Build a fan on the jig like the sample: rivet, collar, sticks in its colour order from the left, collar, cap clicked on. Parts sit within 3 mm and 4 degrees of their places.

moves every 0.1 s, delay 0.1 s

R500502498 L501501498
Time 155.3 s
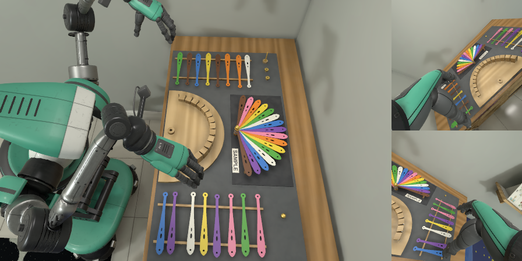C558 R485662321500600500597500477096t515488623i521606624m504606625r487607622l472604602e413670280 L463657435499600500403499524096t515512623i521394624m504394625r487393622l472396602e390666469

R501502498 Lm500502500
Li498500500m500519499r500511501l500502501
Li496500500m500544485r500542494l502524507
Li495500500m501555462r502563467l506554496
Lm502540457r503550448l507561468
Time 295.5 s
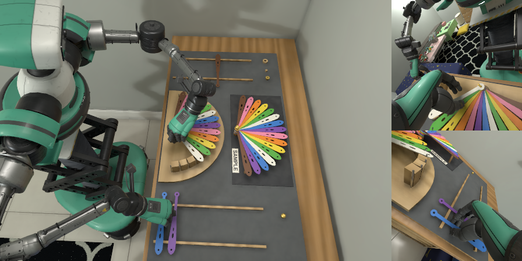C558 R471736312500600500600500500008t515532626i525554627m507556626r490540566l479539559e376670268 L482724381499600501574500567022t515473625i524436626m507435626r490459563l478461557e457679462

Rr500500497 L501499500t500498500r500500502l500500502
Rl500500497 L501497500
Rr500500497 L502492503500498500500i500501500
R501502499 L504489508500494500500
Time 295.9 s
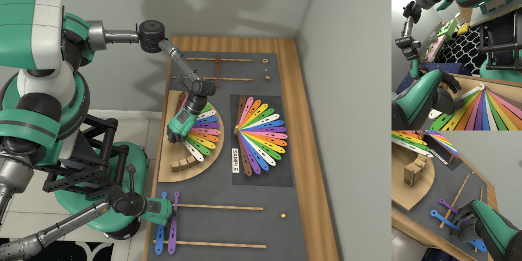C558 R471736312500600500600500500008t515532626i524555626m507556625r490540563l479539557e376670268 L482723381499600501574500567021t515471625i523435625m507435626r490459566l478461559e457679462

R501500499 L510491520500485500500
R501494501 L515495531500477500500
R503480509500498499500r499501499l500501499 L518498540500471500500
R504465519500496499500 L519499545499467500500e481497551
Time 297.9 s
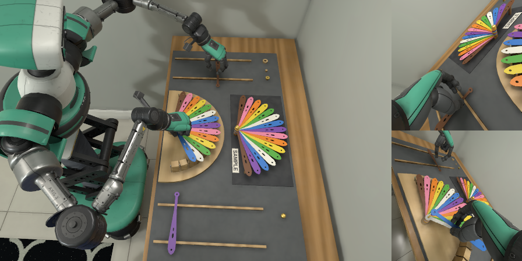C558 R483714379500600500586500552007t515534625i524556626m507557625r490541561l478540555e430674287 L519724464500600500403500523020t515471625i523436625m507435626r490459566l478461559e423674514

L507522516501487499500
L503512507
hold
L500501500
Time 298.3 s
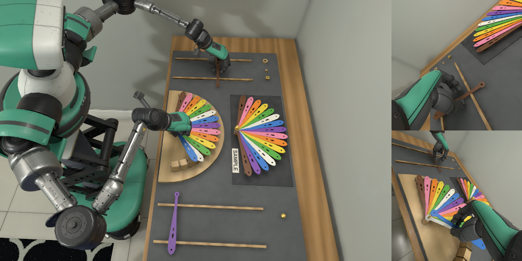C558 R483714379500600500586500552007t514534625i523555626m506557626r490541561l479540555e430674287 L522732470500600500400500507020t515471625i523436625m507435626r490459566l478461559e423675514

L499501499500500500500
hold
hold
hold
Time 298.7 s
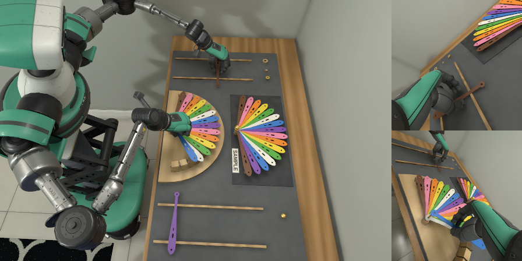C558 R483714379500600500586500552007t514534625i523555626m506557626r490541561l479540555e430674287 L521732470500600500400500507020t515471625i523436625m507435626r490459566l478461559e423675514

R499501500
R499503500499501499500
R498506501t502507498i500497499
R498509502499502499500
R498511501
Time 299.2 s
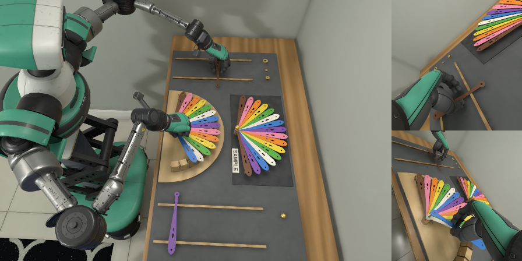C558 R483717379501600499586500550007t515534625i524555626m506557626r490541561l479540555e430675287 L521732470500600500400500507020t515471625i523436625m507435626r490459566l478461559e423675514

R499512500
R500510500 L500499500
R500507500
hold
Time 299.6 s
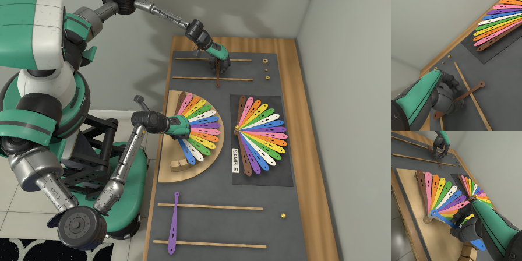C558 R482721379501600499587500550007t515534625i524555626m506557626r490541561l479540555e430677287 L521732470500600500400500507020t515471625i523436625m507435626r490459566l478461559e423675514

hold
hold
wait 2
R500500499501499501500
R501501499502498502500
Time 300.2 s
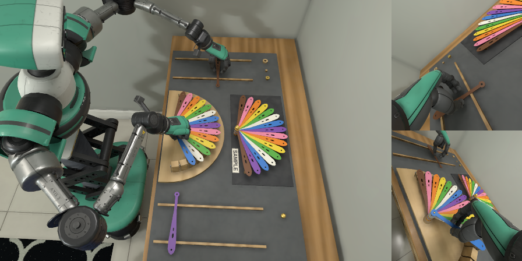C558 R482721379501600499587500550007t515534625i524555626m506556626r490541561l479540555e430677287 L522732470500600500400500507020t515471625i523436625m507435626r490459566l478461559e423675514

R501502499503498502500
R500503500
R500503500t500506499i499498499m500497499
Rt500502500i500499500m500499500
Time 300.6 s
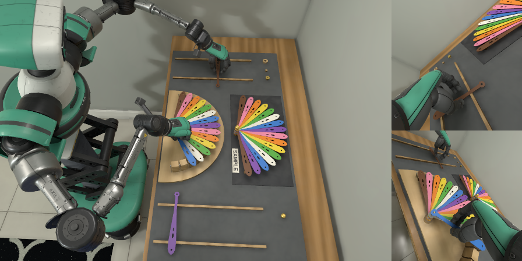C558 R483722379499600502586500552007t515534625i524555626m506556626r490541561l479540555e429678286 L522732470500600500400500507020t515471625i523436625m507435626r490459566l478461559e423675514

Rt500499500i500501500m500501500
R499500500t500498500i500502500m500502500
Rt500494500i500508500m500507500r500499502l500499502
Ri500509500m500508500r500500502
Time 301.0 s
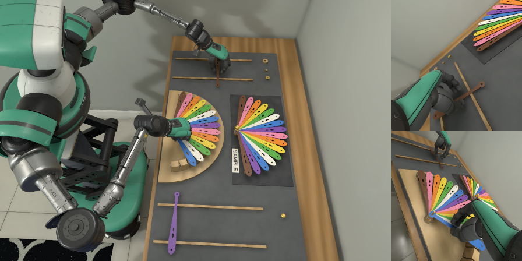C558 R483722379499600502586500552009t515533625i524557626m506558626r490541561l479540555e429678286 L522732470500600500400500507020t515471625i523436625m507435626r490459566l478461559e423675514

Rt500497499m500506499r500501503l500500503
Rr500500502l500500502
Rr500499503l500500502
Rr500500502
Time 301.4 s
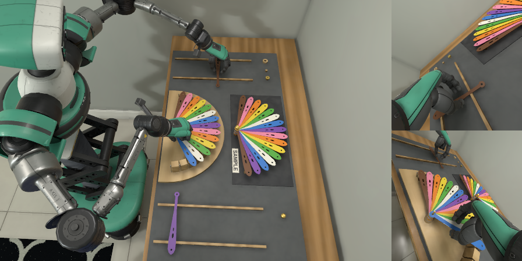C558 R483722379499600502586500552021t515529624i524565626m506565625r490540565l478539559e429678286 L522732470500600500400500507020t515471625i523436625m507435626r490459566l478461559e423675514

Ri500499500r500500502
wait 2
R500498500
R500496499
R500489494500502500500
R499485487500503500500
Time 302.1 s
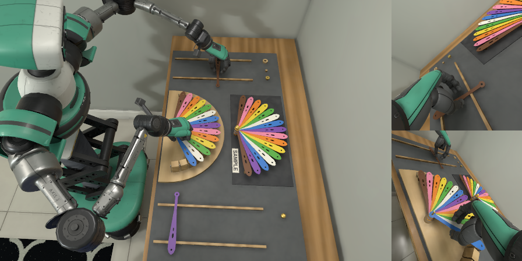C558 R483721379499600502586500552020t515529624i524564626m506565625r490540566l478539559e429677286 L522732470500600500400500507020t515471625i523436625m507435626r490459566l478461559e423675514

R499487471500507500500
R498492456499510500500e469492477
R497497444499513500500e458492472
R497499439499514500500e453493474
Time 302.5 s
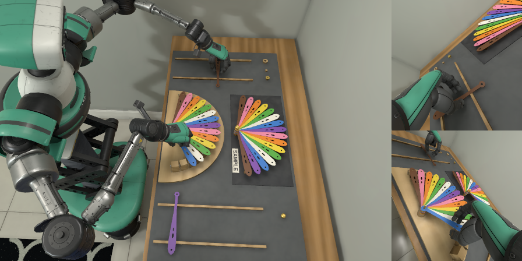C558 R482717365499600501591500542020t515529624i524564626m506565625r490540566l478539559e417674277 L522732470500600500400500507020t515471625i523436625m507435626r490459566l478461559e423675514

R497500437499515500500
R498500437499515500500
R497505438499515500500
R498509438499515500500
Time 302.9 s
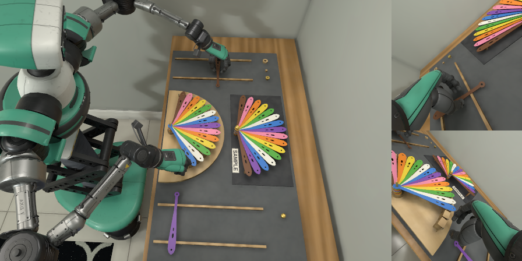C558 R481717339500600501598500522020t515529624i524564626m506565625r490540566l478539559e397672270 L521732470500600500400500507020t515471625i523436625m507435626r490459566l478461559e423675514

R498521441499514500500
R498531447499512500500
R498531462499509500500
R499523476500506500500
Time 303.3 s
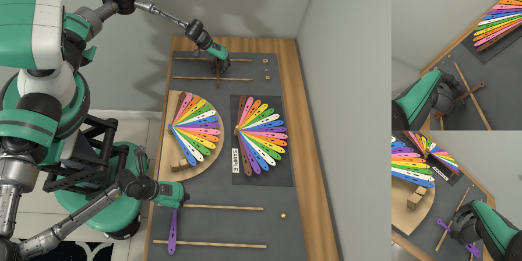C558 R480726316500600500600500503020t515529624i524564626m506565625r490540566l478539559e384671268 L521732470500600500400500507020t515471625i523436625m507435626r490459566l478461559e423675514

R500511490
R499504497
R500500500499500500500
hold
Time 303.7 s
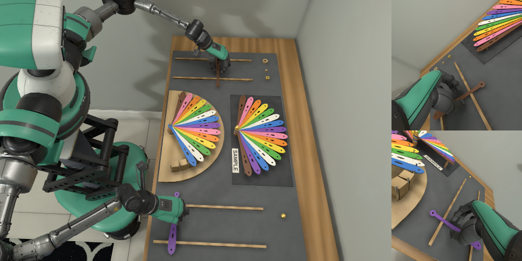C558 R480731312500600500600500500020t515529624i524564626m506565625r490540566l478539559e383671268 L522732470500600500400500507020t515471625i523436625m507435626r490459566l478461559e423675514

hold
hold
hold
R501500501500501500500
R503502501
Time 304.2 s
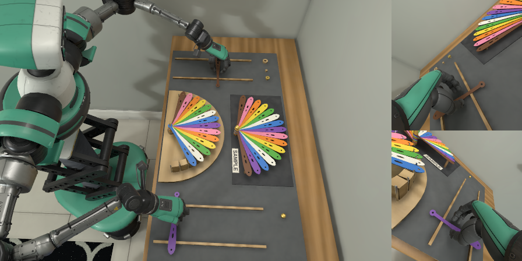C558 R480731312500600500600500500020t515529624i524564626m506565625r490540566l478539559e383671268 L521732470500600500400500507020t515471625i523436625m507435626r490459566l478461559e423675514

R504505500500502500500
R502509499
R500512500
R500511500
